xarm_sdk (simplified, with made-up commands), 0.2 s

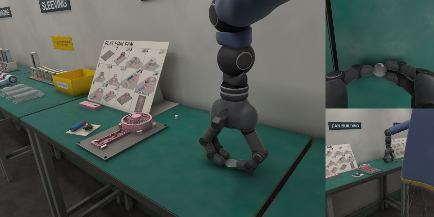R 672 -470 8, -1 0 -100, 19 98 0, 27, tips 0 -26 158, 15 22 160, -15 24 159. Base. Camera 148 -634 376, 77 52 -36, 54 -84 -7
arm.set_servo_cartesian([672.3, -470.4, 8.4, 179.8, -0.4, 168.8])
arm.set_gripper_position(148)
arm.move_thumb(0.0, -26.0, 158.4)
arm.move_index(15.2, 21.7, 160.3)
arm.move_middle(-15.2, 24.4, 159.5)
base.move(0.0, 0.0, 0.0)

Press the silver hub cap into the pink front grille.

arm.set_servo_cartesian([672.5, -470.3, 8.3, 179.9, -0.5, 168.8])
arm.set_gripper_position(66)
arm.move_thumb(0.0, -22.4, 157.0)
arm.move_index(15.2, 17.6, 158.3)
arm.move_middle(-15.2, 22.6, 158.9)
